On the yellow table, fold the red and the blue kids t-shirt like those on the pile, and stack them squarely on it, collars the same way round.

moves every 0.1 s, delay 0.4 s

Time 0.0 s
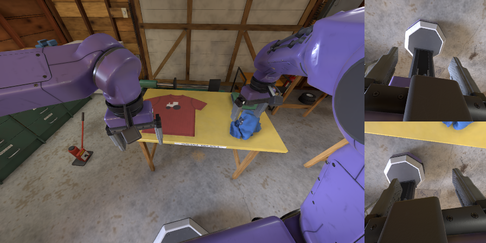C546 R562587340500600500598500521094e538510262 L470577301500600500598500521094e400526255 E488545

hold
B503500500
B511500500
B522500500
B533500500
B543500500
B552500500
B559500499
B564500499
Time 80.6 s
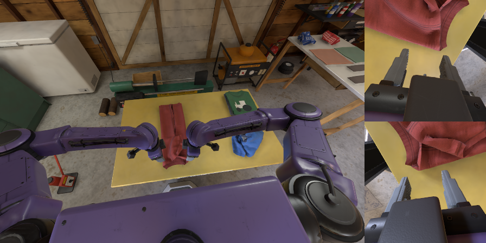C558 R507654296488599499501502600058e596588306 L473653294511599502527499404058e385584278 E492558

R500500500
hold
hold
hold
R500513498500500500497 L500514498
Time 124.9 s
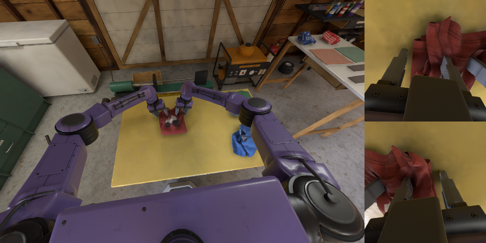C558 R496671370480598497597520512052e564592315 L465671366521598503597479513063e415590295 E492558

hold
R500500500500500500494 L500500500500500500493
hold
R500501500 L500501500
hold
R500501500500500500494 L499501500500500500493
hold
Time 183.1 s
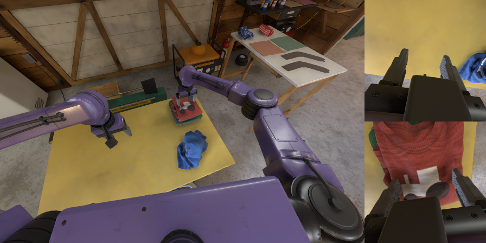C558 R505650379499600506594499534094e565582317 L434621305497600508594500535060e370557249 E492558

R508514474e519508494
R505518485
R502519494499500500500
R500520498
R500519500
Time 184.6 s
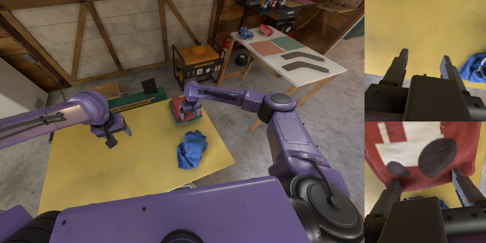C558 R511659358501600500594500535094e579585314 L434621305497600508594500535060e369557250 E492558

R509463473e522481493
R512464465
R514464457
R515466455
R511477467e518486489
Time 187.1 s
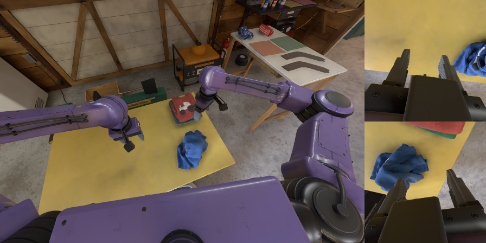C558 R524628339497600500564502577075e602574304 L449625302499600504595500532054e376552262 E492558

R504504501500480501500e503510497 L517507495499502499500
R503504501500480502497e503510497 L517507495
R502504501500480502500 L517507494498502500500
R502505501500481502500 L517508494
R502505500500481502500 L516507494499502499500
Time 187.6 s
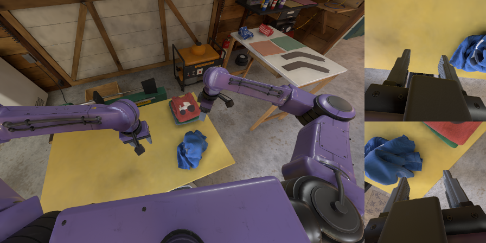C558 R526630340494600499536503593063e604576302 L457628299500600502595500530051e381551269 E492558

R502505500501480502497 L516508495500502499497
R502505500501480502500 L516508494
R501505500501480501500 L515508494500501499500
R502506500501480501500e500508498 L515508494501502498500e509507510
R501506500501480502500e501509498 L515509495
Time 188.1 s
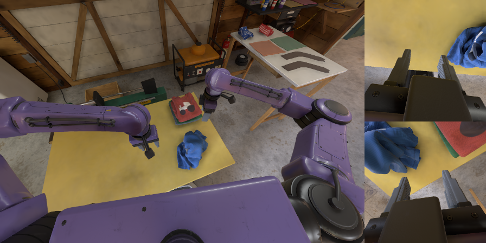C558 R527632340492600496505504600060e605579301 L464631297500600500596500527051e387551276 E492558

R501506499501480502500e502509497 L515510494
R501506499500481502497e501507498 L516510494500502499500
R502506499500481502500 L516509494500502499500
R501507499500480502500 L515510494500502499500
R501507499501480502500 L514510494501501498500
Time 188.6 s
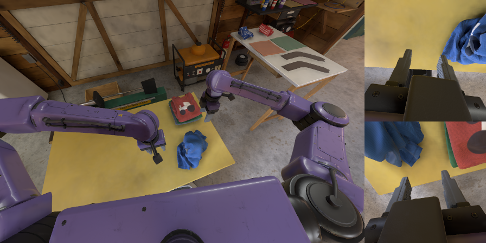C558 R528634340491599495470502595057e606583300 L472635294502600501597498524048e394552282 E492558

R500507499501480502497 L514511493501502498497
R501507499501480502500 L514510493
R501507499501480502500e499508499 L514511493500502499500
R501508499501480502500e498510499 L514511493
R501507499501482502500 L513511493500502499500
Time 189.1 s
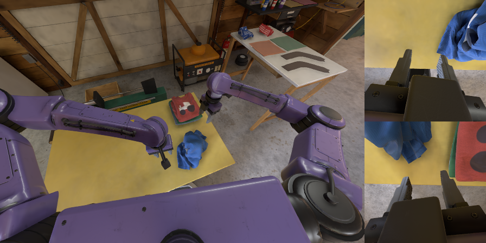C558 R528637340490599493444500583054e606585300 L478640292503600501597497522048e399554287 E492558

R500505499500488501500 L508507496
R500502499500494500500 L503503498
hold
hold
R500500500 L500500500
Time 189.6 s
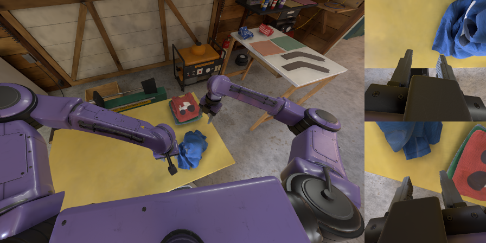C558 R529641339489599491421497562051e605588299 L485645289505600501598495519045e405556291 E492558

hold
hold
hold
R500500501
hold
hold
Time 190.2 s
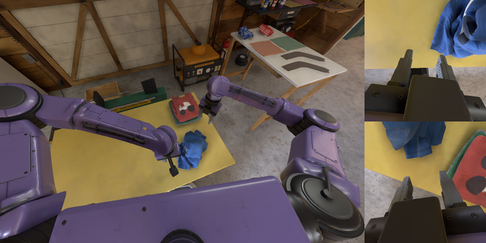C558 R529641339490599490418497557051e605589299 L486646288505600501598494518045e406557292 E492558

hold
R505511490498503501495 L509508499500502501500e511508507
R509522481496505502490 L517516499500505502496
R512531477495507502500 L522522499499507503500
R510532479495507502497 L521523500499507503500
R507531483495507502500 L516525500499506502500e525518510
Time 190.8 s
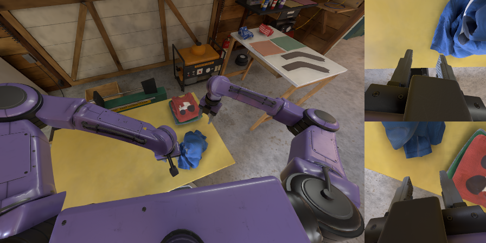C558 R529641339490599490418497558051e605589299 L486646288505600501598495518045e406557292 E492558

R503531487495506501500 L510527500500505502500e519520508
R499532491497504501500 L506529500500503501500e514522506
R497533493 L504531500e512523504
R496530495 L503530500
R497525497500500500500 L502526500
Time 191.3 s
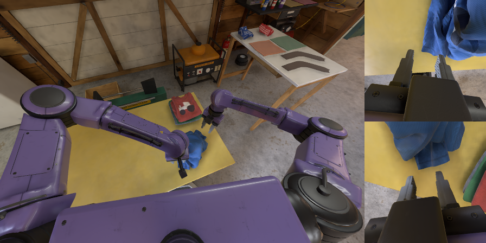C558 R533655330485598484425499566038e610592293 L494656288501600500600499509041e418563297 E492558

R498518499 L501519500
R499514499 L500514500
R500510499 L500510499
R500506500 L500506500
R500503500 L500503500
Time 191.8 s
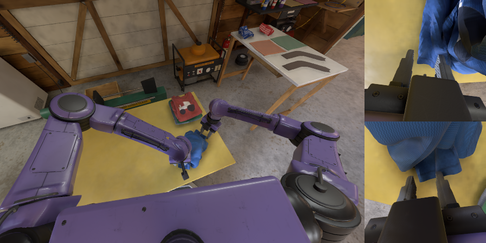C558 R532667328484597482426500568038e609596292 L496668288500600500600500507041e423571299 E492558

L500502500
hold
hold
R500500500500500500495 L500502500500501500493
hold
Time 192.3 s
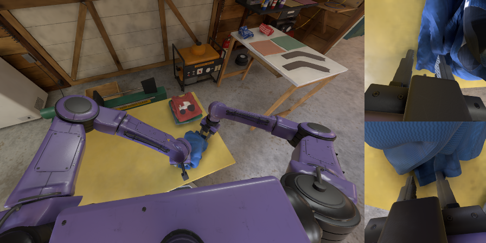C558 R532671328484597482427501568038e609598292 L496671288501600500600499507041e424574300 E492558

hold
hold
R500500501500500500494 L499501500500500501494
hold
hold
hold
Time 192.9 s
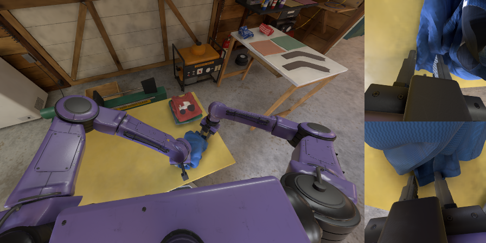C558 R532671328484597482427500568033e609598292 L496671288501600500600499506034e424574300 E492558

R499500500500500500494 L499502500499500500494
hold
hold
R500500500 L499502500500499501500
R500500500500500500495 L499502500500499501494
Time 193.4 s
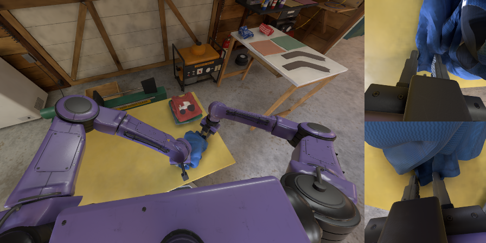C558 R532671328484597482426500568027e609598292 L496671288501600500600499506028e424574300 E492558

hold
hold
hold
R500500500500500500494 L498502500500500501494
hold
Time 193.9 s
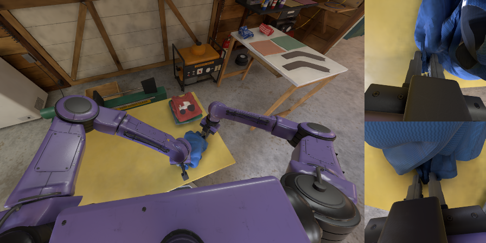C558 R532671328484597482426500568016e609598292 L496671288501600500600499507016e424574300 E492558

R500500500500500500495 L499502500500500501495
R500500500500500500495 L499502500500500500495
hold
hold
hold
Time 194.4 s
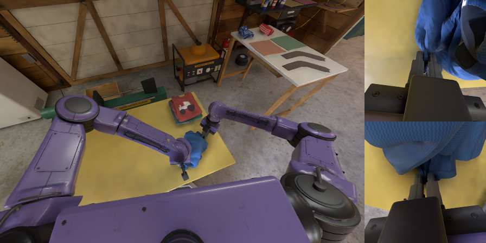C558 R532671328484597482426500568004e609598292 L496671288501600500600499507004e424574300 E492558

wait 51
R500490500 L495492501499503501500
R501480500500501500500 L491482502499505501500
R502473500500502500500 L489474504500507500500e484481496
R503473499 L488473504500507500500e482482495
R502475499500502500500 L487474504500507500500e481484494
R501477499500502500500e504493499 L486476505500507500500e481486493
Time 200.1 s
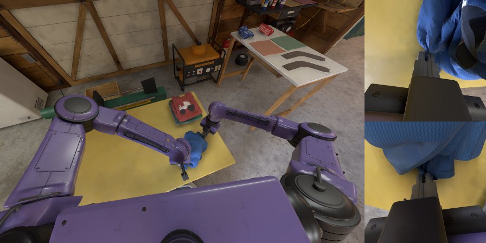C558 R532669328484597482427500568004e609596292 L495670288501600500600499505004e423571299 E492558

R501479499499503500500 L485479506501509500500e481487492
R500480499499503500500 L483481507501511500500e478489490
R500481499500504500500 L482482508502512500500e476490489
R500483498500504499500 L481483509502513500500
R500484498500505500500 L480483511502513500500
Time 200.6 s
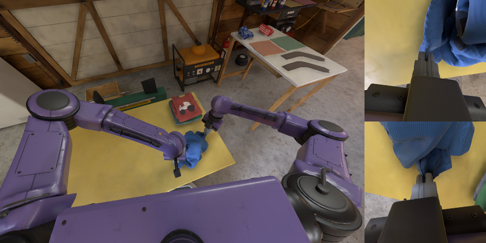C558 R533659328483597483429500570004e612593292 L490660290501600500600499495004e416566297 E492558

R500485498500504500500 L478485511502513500500
R500486499500504500500 L477486512502513499500
R500486499500504500500 L476486512502513499500
R499486499500505500500 L476486512502513499500e473500481
R499486498500505500500 L476486512503513500500e473499480
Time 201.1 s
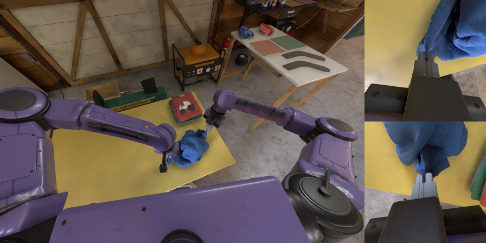C558 R533649327483597484433500574004e613589291 L482650294502600502597499476004e405560292 E492558

R499486498499504500500 L477486510502513500500e475501480
R499486499499504500500 L477486510502513500500
R499485500500505500500 L478485510502514499500
R499485500500506500500 L478485510503514499500
R498484499500507500500 L479483509503514498500
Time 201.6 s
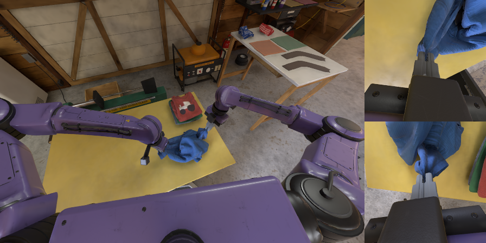C558 R533643326481597485438500579004e615586290 L472644299504600505590498457004e392559283 E492558

R497483499499507501500 L479483508502514498500
R496483499499507501500e501497500 L479483508502514498500
R495483500499507501500e500497501 L479484508502514498500
R495484499500507501500e499498501 L479483508503515497500
R494483499500507501500 L479483508503515497500
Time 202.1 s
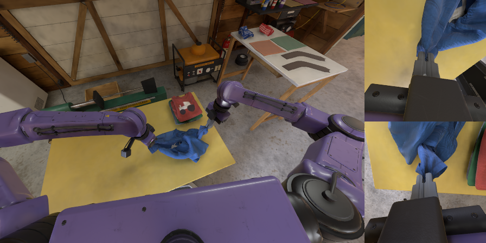C558 R532637326480597487445500584004e615583290 L461637304507599508579499438004e381560272 E492558

R494483499500507501500 L479483507502515498500
R494482499499507501500 L479483507502514498500
R494483500499507501500 L479482507502514498500
R494484500499507501500 L480483506502514498500
R495489500500505500500 L486489504
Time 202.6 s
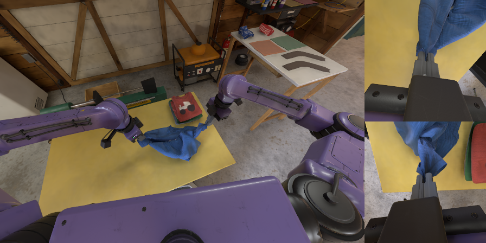C558 R530628326477597489456500590004e615581290 L451628308514598509560499420004e372562258 E492558

L494495502501504499500
hold
R501500500
hold
hold
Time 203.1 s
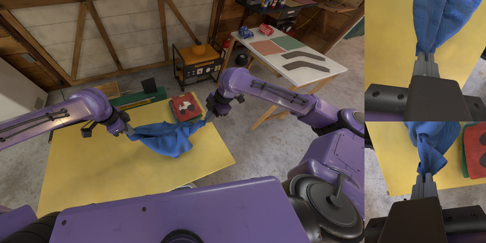C558 R528621326475596490465501594004e615579292 L443622310519598509544499410004e369563251 E492558

hold
hold
hold
hold
hold
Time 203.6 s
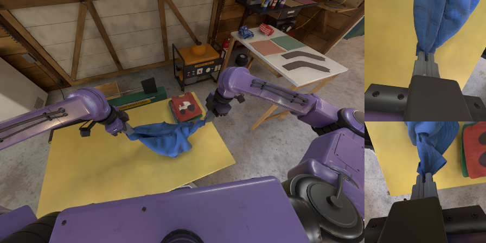C558 R527621325475596490465500594004e615578292 L443622311519598509544500410004e369563251 E492558

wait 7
R499490500501502502500 L494490499503503500500
R499480501503503504500 L488480499506505500500
R499472501504504505500 L483472499508506500500
R499470500504504504500 L483471499508506501500
R499471500504504504500 L484471500508506501500
R499471501504504504500e504495494 L484472501508506500500
R500471502504504505500 L484472501508506500500
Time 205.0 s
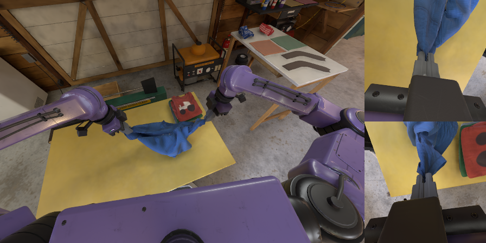C558 R527618325473596492467498594004e615577290 L441619310520597512541503409004e368563247 E492558

R499471502504504505500 L485471501508506500500
R499470502505504505500 L486470500508506501500
R499470501505504504500 L486470501509505501500
R500470502506503504500 L486470502509504501500
R500470503506501504500 L486470503509504502500
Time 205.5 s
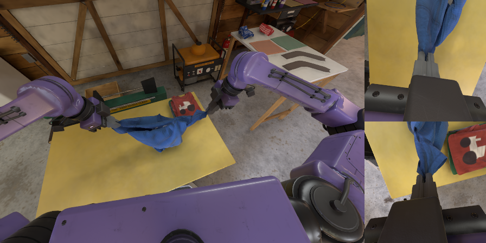C558 R527604326466594500473490596004e618574288 L433605311521595522533515407004e365565237 E492558

R500470504507500504500 L486470503509503502500
R501469505507500504500 L487470503509503502500
R501469506507501504500e500497500 L487470503509503502500
R501469506507501504500 L487469504509503503500
R500469507507501504500 L488468504509503503500
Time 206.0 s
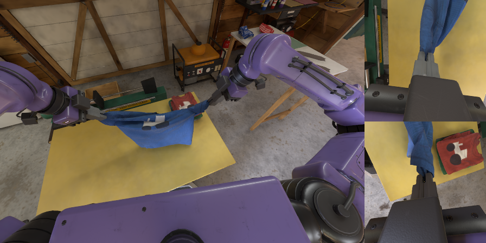C558 R527591327460591510479480596004e619570286 L427591311522592534525528407004e365566230 E492558

R500469507507501504500 L488469504509503502500
R501468507507500504500 L489468504509503502500
R501469507507500504500 L489470504508503502500
R501479505 L493479503506502502500
hold
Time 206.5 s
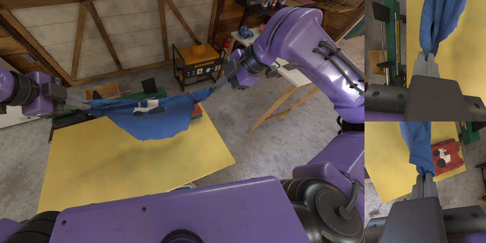C558 R527577330455587520481468593004e619568286 L421578313520587545519542411004e365567227 E492558

R500498501
hold
hold
hold
hold
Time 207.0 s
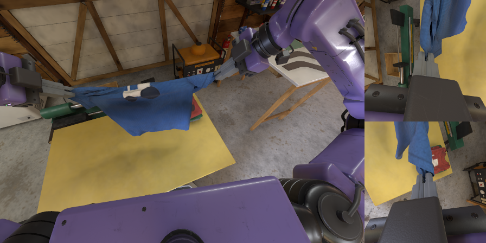C558 R527566332451583527483460590004e619565286 L417567314520582554515552416004e365566227 E492558

hold
hold
hold
hold
hold
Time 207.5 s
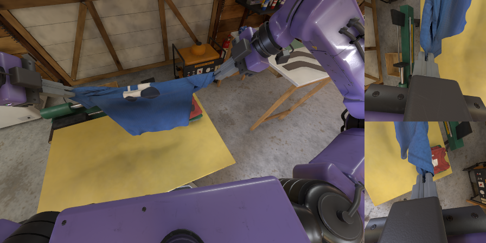C558 R527566332451582527483460590004e618565286 L417567314520582554515552416004e365566227 E492558

hold
hold
hold
hold
hold
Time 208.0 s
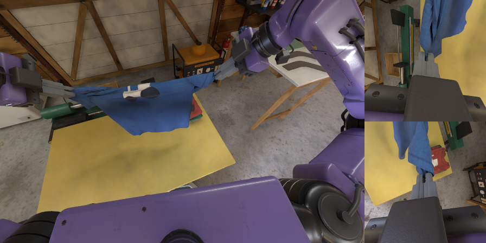C558 R527566332451582527483460590004e618565286 L417567314520582554515552416004e365566226 E492558

hold
hold
hold
hold
hold
B500500502
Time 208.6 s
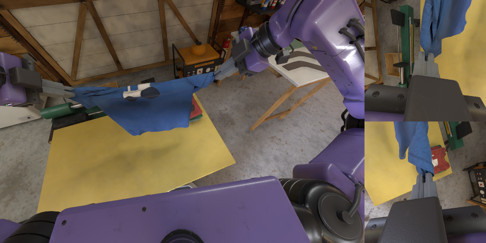C558 R527566332451582527483460590004e618565286 L417567314520582554515552416004e365566226 E492558

B500500511
B500500525
L498500499 B500500541
R498500500 B500500554
B500500565
R498500500 L498500499500499500500 B500500571
B500500573
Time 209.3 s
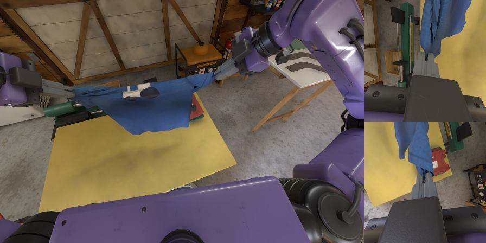C558 R527566332450582527483460590004e618565286 L417567314520582554515552416004e364566226 E492558

R500499499 L500499499 B500500572
B500500568
B500500560
B500500548
L501500500 B500500534
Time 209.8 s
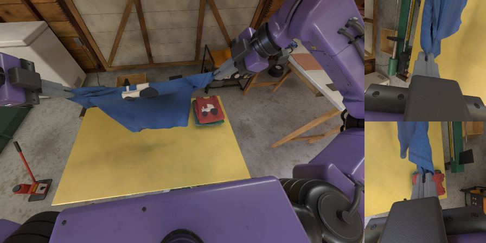C558 R527566332451583527483460590004e618565286 L416567314520582554515552416003e365566226 E492558

R502500500 L502500501 B500500518
hold
R503500500
hold
hold
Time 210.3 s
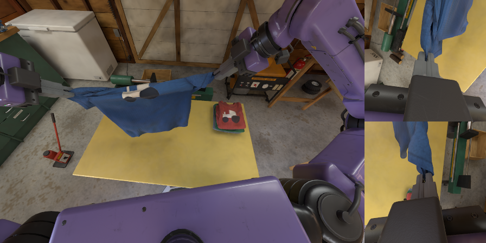C558 R527566332451583527483460590004e618565287 L417567314520582554515552416003e365566226 E492558

L500500500
hold
hold
hold
hold
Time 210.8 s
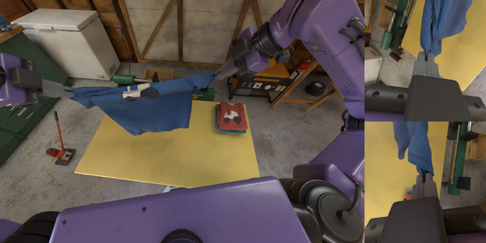C558 R527566332451582528483460590004e618565286 L417567314519582554515552416003e365566226 E492558

hold
hold
hold
hold
hold
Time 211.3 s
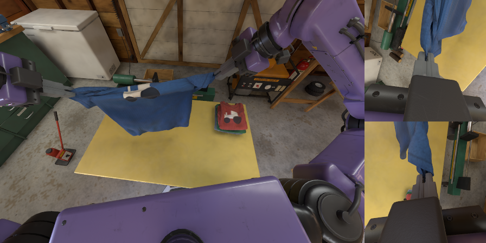C558 R527566332451582528483460590004e618565286 L417567314520582554515552416003e365566227 E492558

hold
hold
hold
hold
hold
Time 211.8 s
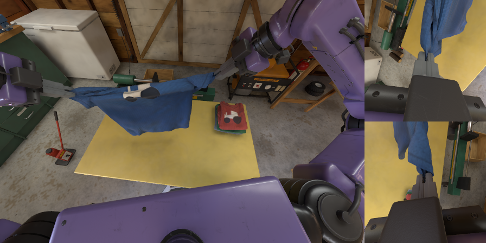C558 R527566332451582528483460590004e618565286 L417567314520582554515552416003e365566227 E492558

hold
hold
hold
hold
hold
R505502513503501500500 L505502514502501500500
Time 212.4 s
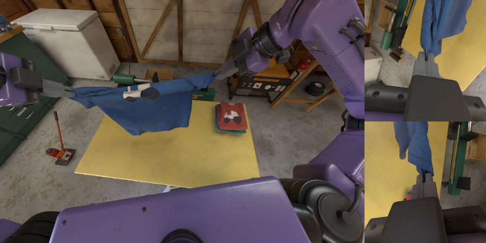C558 R527566332451582528483460590004e618565286 L417567314520582554515552416003e365566227 E492558

R510505526507501500500 L509504528505502499500
R513508536509502500500 L512507539506502499500
R513509538510502500500 L512508541507502499500
R512509537510502500500 L511508540507502499500
R510509535510502500500 L509508538507503499500
R509510535511503500500e500510501 L508510537507502499500
R508511536511503500500 L507511537508502499500
